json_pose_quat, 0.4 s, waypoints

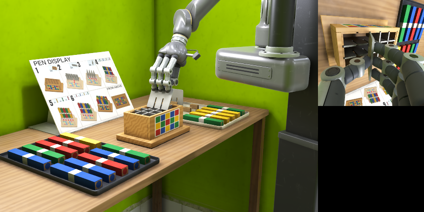R 485 114 171, -20 51 -84, -32 78 54, 0, tips 0 -12 176, 30 11 178, 0 11 178, -30 10 178. Base. Camera -644 863 433, 82 -53 -24, -54 -84 0
{"arm": {"position": [0.485, 0.114, 0.171], "rotation": [0.052, 0.185, -0.941, -0.279], "gripper": 0.000, "thumb": [0.000, -0.012, 0.176], "index": [0.030, 0.011, 0.178], "middle": [0.000, 0.011, 0.178], "ring": [-0.030, 0.010, 0.178]}, "base": [0.000, 0.000, 0.000]}

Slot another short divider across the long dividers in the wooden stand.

{"arm": {"position": [0.487, 0.110, 0.168], "rotation": [0.052, 0.186, -0.941, -0.278], "thumb": [0.000, 0.000, 0.170], "index": [0.030, 0.005, 0.176], "middle": [0.000, 0.005, 0.175], "ring": [-0.030, 0.003, 0.175]}}
